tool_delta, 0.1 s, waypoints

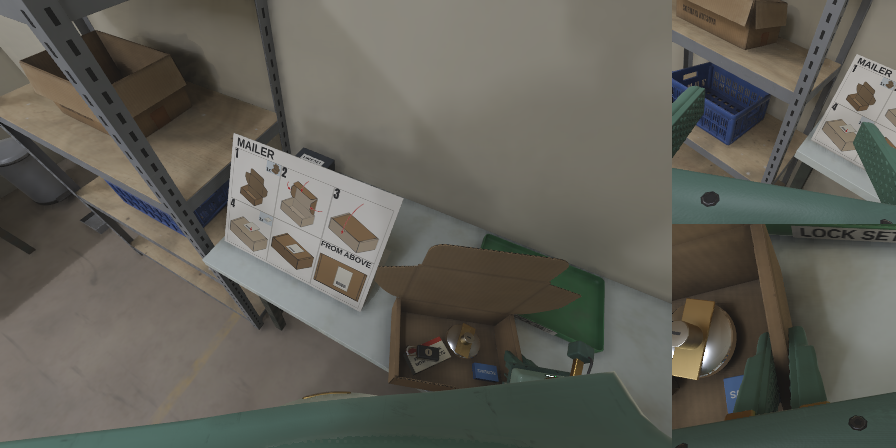R 357 632 126, 9 79 61, 99 1 -16, 9. L -506 367 44, 6 10 99, 100 -6 -5, 110. Base. Camera 694, 0 81 59, 100 0 0

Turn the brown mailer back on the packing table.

R483511486485500520491 L500500500 B500500500
